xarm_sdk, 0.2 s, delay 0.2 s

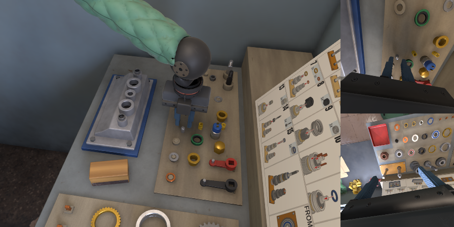R 633 -105 401, 0 0 -100, 0 100 0, 110. L 732 563 48, 0 0 -100, 99 -15 0, 22. Base. Camera 710 112 601, -2 65 -76, 100 6 2
right.set_servo_cartesian([633.4, -105.1, 400.7, -179.9, -0.1, 179.9])
right.set_gripper_position(850)
left.set_servo_cartesian([731.6, 563.0, 47.8, 180.0, 0.2, 81.7])
left.set_gripper_position(169)
base.move(0.0, 0.0, 0.0)

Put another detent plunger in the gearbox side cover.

right.set_servo_cartesian([633.1, -105.0, 400.9, -179.9, -0.1, 180.0])
left.set_servo_cartesian([730.9, 561.9, 25.0, 180.0, 0.4, 75.2])
